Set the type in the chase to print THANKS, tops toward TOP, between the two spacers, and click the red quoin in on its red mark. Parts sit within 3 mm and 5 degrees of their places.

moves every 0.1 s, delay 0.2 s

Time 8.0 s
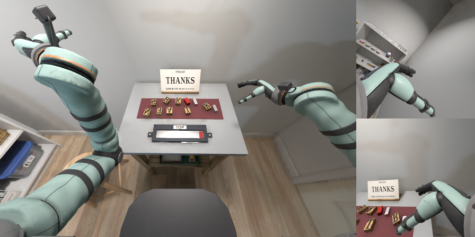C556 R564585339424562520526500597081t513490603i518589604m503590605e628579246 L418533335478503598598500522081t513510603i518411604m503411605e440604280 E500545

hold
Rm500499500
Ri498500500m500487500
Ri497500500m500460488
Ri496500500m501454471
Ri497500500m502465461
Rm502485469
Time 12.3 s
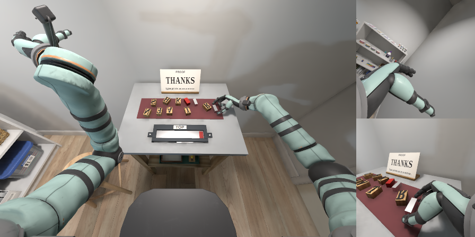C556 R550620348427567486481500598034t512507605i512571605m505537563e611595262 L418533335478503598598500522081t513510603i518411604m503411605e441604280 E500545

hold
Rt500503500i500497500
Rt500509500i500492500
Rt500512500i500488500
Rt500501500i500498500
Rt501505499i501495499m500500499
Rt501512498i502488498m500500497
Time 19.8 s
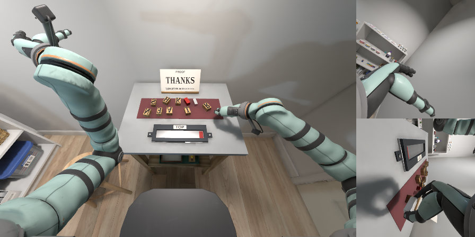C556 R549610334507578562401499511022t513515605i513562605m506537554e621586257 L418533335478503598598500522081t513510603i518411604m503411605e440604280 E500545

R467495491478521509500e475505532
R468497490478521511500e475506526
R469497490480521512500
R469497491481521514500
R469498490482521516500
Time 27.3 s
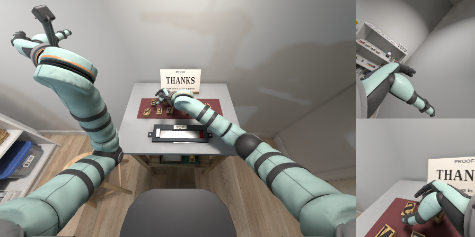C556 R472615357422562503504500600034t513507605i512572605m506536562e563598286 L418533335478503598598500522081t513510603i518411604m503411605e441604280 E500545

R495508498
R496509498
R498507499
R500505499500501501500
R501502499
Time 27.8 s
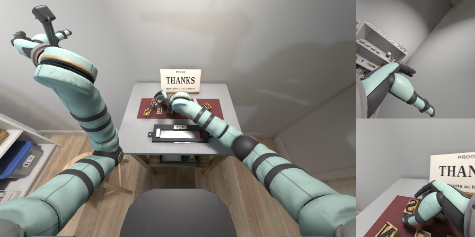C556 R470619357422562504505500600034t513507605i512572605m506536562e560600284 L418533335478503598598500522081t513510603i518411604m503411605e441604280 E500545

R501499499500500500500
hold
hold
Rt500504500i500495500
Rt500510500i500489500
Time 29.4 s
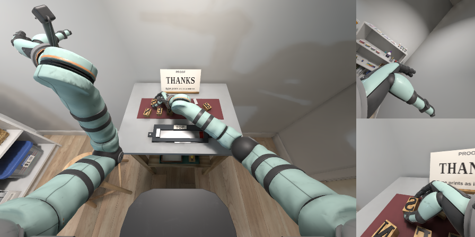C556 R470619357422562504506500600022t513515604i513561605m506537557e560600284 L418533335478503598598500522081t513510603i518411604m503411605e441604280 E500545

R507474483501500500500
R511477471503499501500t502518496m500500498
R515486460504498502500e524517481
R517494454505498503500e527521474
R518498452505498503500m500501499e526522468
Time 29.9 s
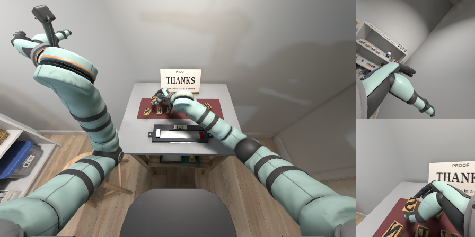C556 R474608346421561506505497600022t513515604i512562605m506537554e567604279 L418533335479503598598500522081t513510603i518411604m503411605e441604280 E500545

R518499452505498503500e524520465
R518500452505498503500e524517463
R517502454505498503500e523515463
R515505457504497503500
R511509467
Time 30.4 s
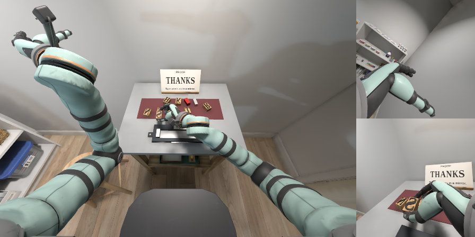C556 R484608321417556510503487599022t513515604i512562605m506538553e580616260 L418534335479503598598500521081t513510603i518411604m503411605e441604280 E500545

R506513481501499501500
R502512492
R501506497
hold
hold
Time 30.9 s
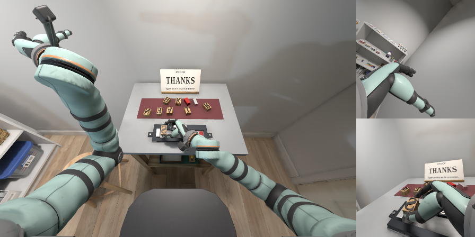C556 R487614311416554510501484599022t513515604i512562605m506538553e585618249 L418533336478503598598500522081t513510603i518411604m503411605e441604280 E500545

hold
R498502499500499499500
R496506499
R497506499
R499504498
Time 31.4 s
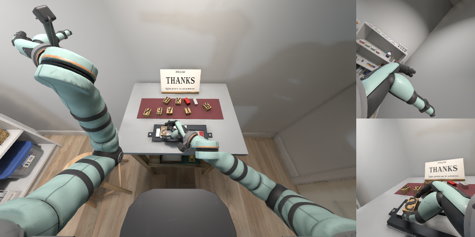C556 R487615311417555509500485599022t513515604i512562605m506538553e585618249 L418533336478503598598500522081t513510603i518411604m503411605e441604280 E500545

R499502497499500500500
R500501497498500500500
R500501498495500499500
R499501499492500498500
R497502500491500496500t500516497i503480495
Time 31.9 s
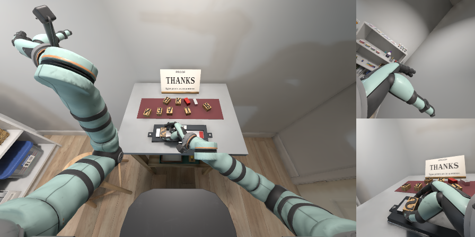C556 R486617311417555506500489599022t514516604i512563606m506538553e584619249 L418534335478503598598500522081t513510603i518411604m503411605e441604280 E500545

R496501501491500494500
R496500500495500495500e494496514
R496499499498500497500
R498499499
hold
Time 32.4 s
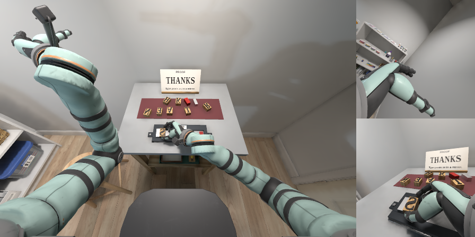C556 R485619311421562500500500600022t513516604i513562606m506538553e581617255 L418534335478503598598500522081t513510603i518411604m503411605e441604280 E500545

hold
Rt501513498i501485497
Rt500504499i500495499
R499499499t500499500i500501500
Rt500499500i501501500
Rt500498500i501502500
Rt500498500i500502500
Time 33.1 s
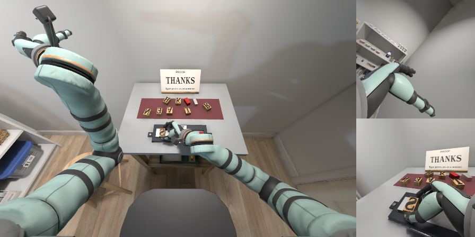C556 R485619311422562500500501600025t512514604i513564606m506538553e581617255 L418534335478503598598500522081t513510603i518411604m503411605e441604280 E500545

Rt500495500i500506500m500500501
Rt500494500m500499505
Rt500496500m500500505
Rm500500505
R500497499i499501500m500500505
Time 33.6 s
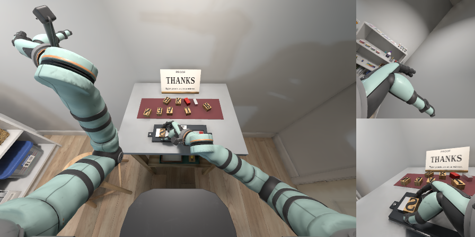C556 R484619311422562500500501600032t512509604i513570606m506537556e581617255 L418534336478503598598500522081t513510603i518411604m503411605e441604280 E500545

R500490499
R500482501500500499500
R503476510501500495500
R507475521501500490500
R508482528500501481500
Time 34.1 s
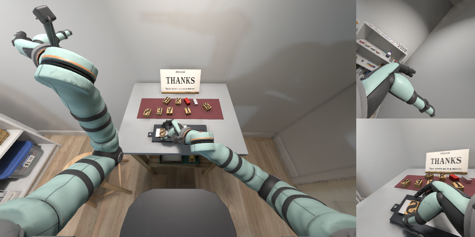C556 R485614312423563500500501600034t512508604i512571606m506537562e579616260 L418533336478503598598500522081t513510603i518411604m503411605e441604280 E500545

R507490530499502473500e481473547
R507494530499502470500e477470545
R507495530500501469500
R507495529500501468500m500500501
R507496529500502468500
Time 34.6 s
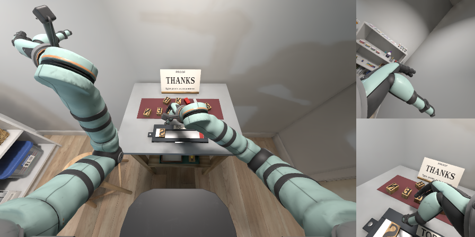C556 R490608330462593500503501600034t512508604i512571606m506537562e569601282 L418533335478503598598500522081t513510603i518411604m503411605e441604280 E500545

R506497529500502469500e469468525
R506498530499502469500e473460525
R507500530499502469500e470460521
R508501530499501470500e466465514
R507504529499501473500
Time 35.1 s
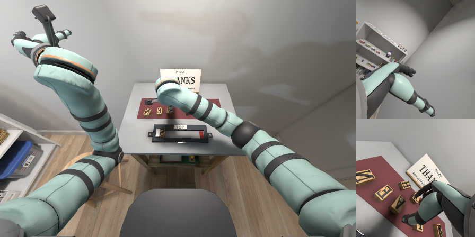C556 R496608347522598498506500600034t512507604i512571606m506537563e552582296 L418534335478503598598500522081t513510603i518411604m503411605e441604280 E500545

R507507526499501479500
R507511517500500488500
R505514508501500496500
R503509503
R502502500
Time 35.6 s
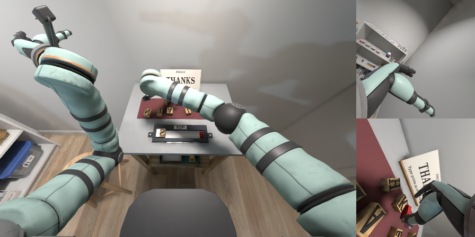C556 R500613359552585496508500600034t512508604i512571606m506537563e539572297 L418534335478503598598500522081t513510603i518411604m503411605e441604280 E500545

hold
hold
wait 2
R501499498
R501499497
hold
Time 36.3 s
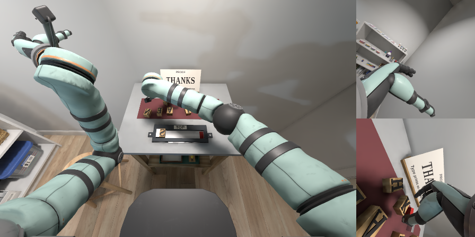C556 R500614359552586496508500600034t512508604i512571606m506537563e539573297 L418534335478503598598500522081t513510603i518411604m503411605e441604280 E500545

hold
hold
R504504499500499500500
R506510500
R505511500
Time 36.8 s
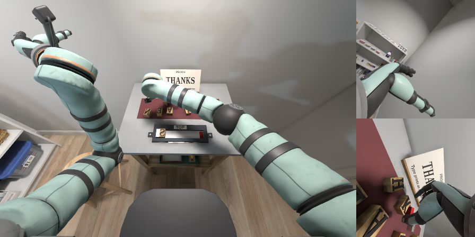C556 R500615359552585496507500600034t512508604i512571606m506537563e539574297 L418534335478503598598500522081t513510603i518411604m503411605e441604280 E500545

R503508499
R501504498
hold
hold
hold
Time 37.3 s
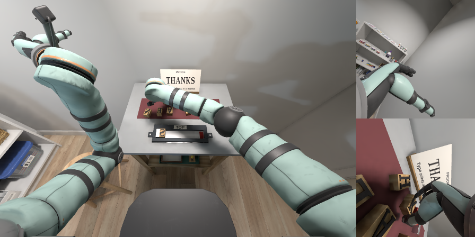C556 R501620360552585497507500600034t512508604i512571606m506537563e540575297 L418534335478503598598500522081t513510603i518411604m503411605e441604280 E500545

Rt500506500i500496500
Rt500512500i500490500
Rt500512500i500489500
Rt500501500i500498500
Rt501505499i501494499m500500499
Rt501512497i502487497m500500497
Rt501517496i502483496
Rm500500497
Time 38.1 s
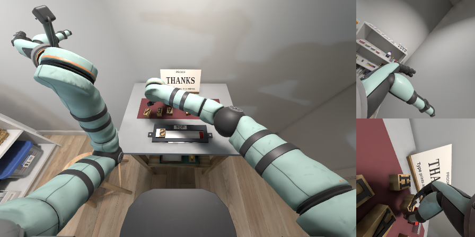C556 R501620360552585497507500600022t513515604i513563605m506537561e540575297 L418534335478503598598500522081t513510603i518411604m503411605e441604280 E500545

Rt501519496i502482496m500500497
R501497498
R501491498m500500497
R501483498
R499478493500496501500
R498476484499489500500m500500498e520501505
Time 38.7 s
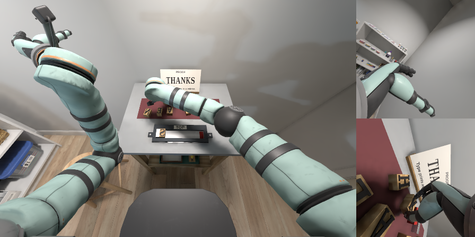C556 R501617359552586497507500600021t512516604i513563605m506537557e540574297 L418534335478503598598500522081t513510603i518411604m503411605e441604280 E500545

R498479478499480499500e529503505
R499488478499472499500e535504504
R500495480498468498500m500501498e538501503
R499497481498467498500e537498503
R499498482498467499500
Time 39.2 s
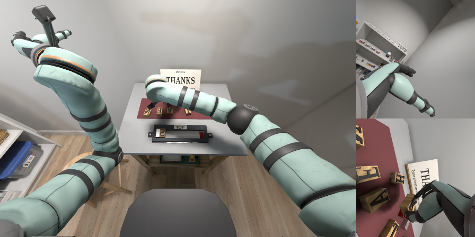C556 R500608351550585514472501596021t512516604i513563605m506537554e557576299 L418534335479503598598500521081t513510603i518411604m503411605e441604280 E500545

R499499482498467498500
R499499482499467498500
R500500482499466499500
R500500482499466499500
R500499483500467498500
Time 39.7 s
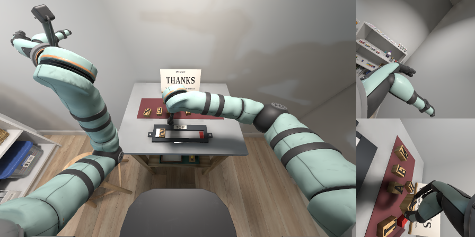C556 R498608342536584541420504560022t512516604i513563605m506538553e576574299 L418533335479503598598500521081t513510603i518411604m503411605e441604280 E500545

R500499484500466498500
R500499484500466499500
R500499484500466499500
R499500484501466499500
R499499484501466499500
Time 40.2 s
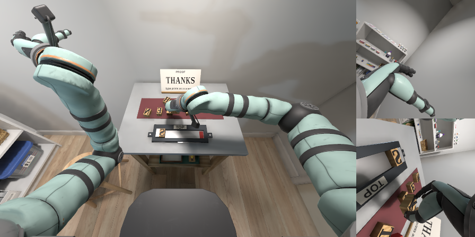C556 R497608334506583556400507500022t512516604i513563605m506538553e590569296 L418533335479503598598500521081t513510603i518411604m503411605e441604280 E500545

R500499484501466499500
R500499485501467499500
R499499486501467500500
R499498486501466500500
R499498486502466500500
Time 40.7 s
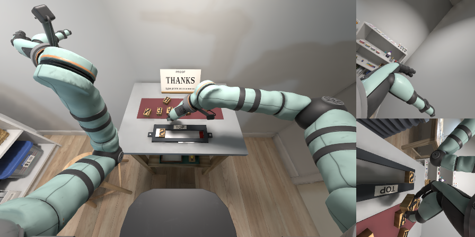C556 R496608326473581552420511441022t512516604i513563605m506538553e594564296 L418533335478503598598500522081t513510603i518411604m503411605e441604280 E500545

R499499486502466500500
R498500486502467500500
R498500485502469500500
R498502483501471500500
R497506484501479500500
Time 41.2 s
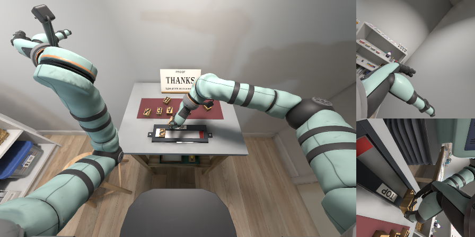C556 R495608316445580525477514404022t512516604i513563605m506538553e587567298 L418533335478503598598500522081t513510603i518411604m503411605e441604280 E500545

R497511487501489500500
R499511491500496500500
hold
hold
hold
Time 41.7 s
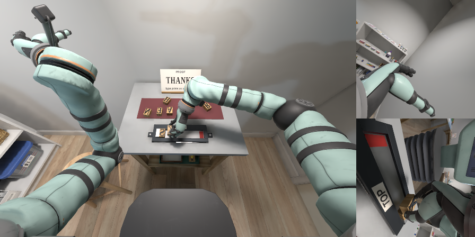C556 R494613310440579513498515401022t512516604i513563605m506538553e583570298 L418533335478503598598500522081t513510603i518411604m503411605e441604280 E500545

R500499499t503518496
hold
hold
R499499500
hold
hold
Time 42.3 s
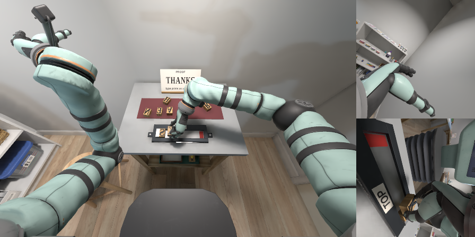C556 R493613311441579513498515401022t514516604i513563605m506538553e583570298 L418533335478503598598500522081t513510603i518411604m503411605e441604280 E500545

hold
R498502498500499500500
R495505498501498500500t500518496
R496505498
R498504498500500499500
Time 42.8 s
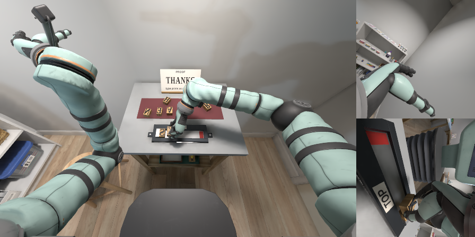C556 R492615311440579513499515401022t514516604i513563605m506538553e581571298 L418533335478503598598500522081t513510603i518411604m503411605e441604280 E500545

R500502497499500500500
R500500497498500500500
R500500498495500499500
R499501500492500498500
R497502501491500496500
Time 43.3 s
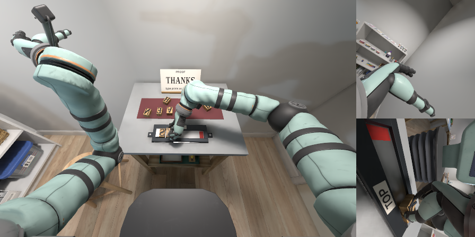C556 R492617310441581508500510400022t513515604i513562605m506538553e580572298 L418533335478503598598500522081t513510603i518411604m503411605e441604280 E500545

R496502501492500494500
R495501501495500495500
R496499500498500497500
hold
hold
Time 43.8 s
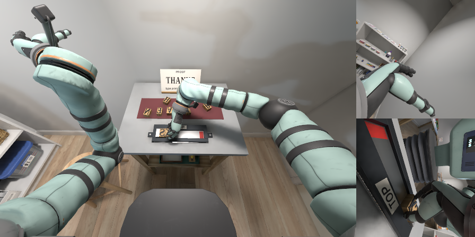C556 R490618311448585500500500400022t513515604i513562605m506538553e573571300 L418533335478503598598500522081t513510603i518411604m503411605e441604280 E500545

R500499499
hold
Rt500515497i501488497
Rt500505499i500496499
Rt500499500i500501500
Rt500498500
Rt500498500i500501500
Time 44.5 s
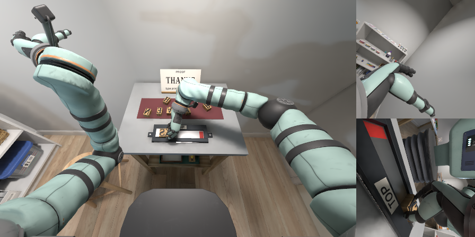C556 R490618311448585500500500400025t513514604i512564605m506538553e573571300 L418533335478503598598500522081t513510603i518411604m503411605e441604280 E500545

Rt500498500i500502500
Rt500495500i500506500m500500501
Rt499495500i500506500m500499505
Rm500498506
Rm500499506
Rt500499500m500500505
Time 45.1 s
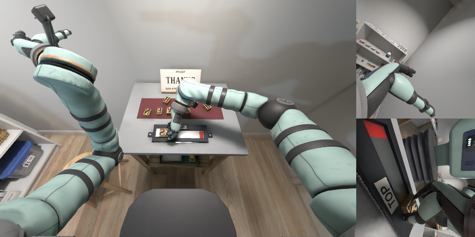C556 R490618311448585500500500400032t513509604i512570605m506537556e573571300 L418533335478503598598500522081t513510603i518411604m503411605e441604280 E500545

Re497510497
Re495523492
R500499499e493529489
Re491528489
R500492499e493515494
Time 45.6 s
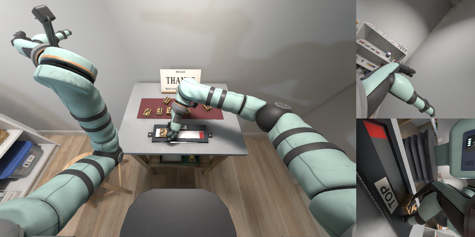C556 R490618311448585500500499400034t513507604i512571605m506537562e572579297 L418534335478503598598500522081t513510603i518411604m503411605e441604280 E500545

R499483499e497499501
R496479503500505498500m500500501
R490479509500512495500
R488484511499519492500
R490491509498526489500
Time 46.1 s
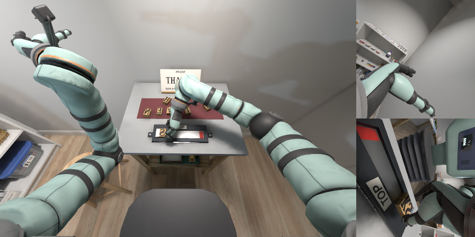C556 R488611312450586503494500400034t513507604i512571605m506537562e569579298 L418533335478503598598500522081t513510603i518411604m503411605e441604280 E500545

R492495507497529488500
R492496506495530489500
R492497506494530489500
R492497506493530490500
R492498507491530491500
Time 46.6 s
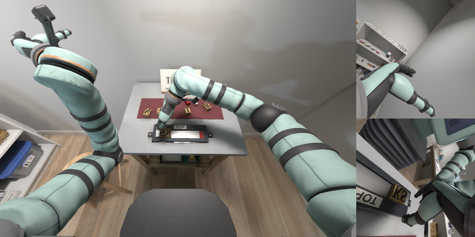C556 R484608318475596516445499416034t513507604i512571605m506537563e569573300 L418533335478503598598500522081t513510603i518411604m503411605e441604280 E500545

R492498507490530492500
R493498507490530494500
R493498508489530495500
R494498509488530496500
R494499508488530497500
